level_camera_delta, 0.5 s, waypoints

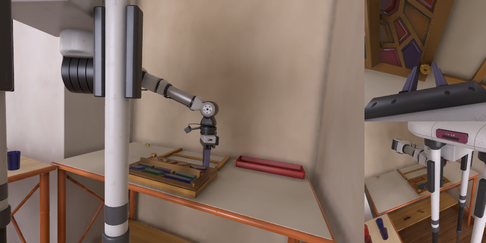R 114 247 833, 0 100 0, -5 0 100, 34. Base. Camera 297, 1 10 100, 100 -6 0

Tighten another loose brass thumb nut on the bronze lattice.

R500500500500411500500 B500500500
